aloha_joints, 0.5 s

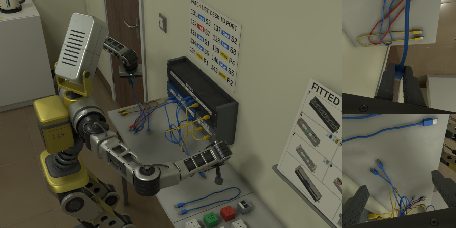R joints 89 80 -89 86 -58 85 96, 414 -389 186, 1 53 -85, -100 3 0, 100. L joints 122 50 -109 126 -89 104 -42, 377 261 261, 18 43 -89, -92 38 0, 14. Torso joints 376. Base. Camera -209 -1341 1245, 37 73 -57, 89 -45 0
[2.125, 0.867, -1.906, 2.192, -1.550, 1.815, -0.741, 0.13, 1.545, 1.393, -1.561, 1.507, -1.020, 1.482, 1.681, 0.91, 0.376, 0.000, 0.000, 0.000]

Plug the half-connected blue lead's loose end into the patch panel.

[2.186, 0.861, -1.769, 2.164, -1.566, 1.741, -1.280, 0.00, 1.545, 1.393, -1.561, 1.506, -1.020, 1.483, 1.681, 0.91, 0.375, 0.000, 0.000, 0.000]
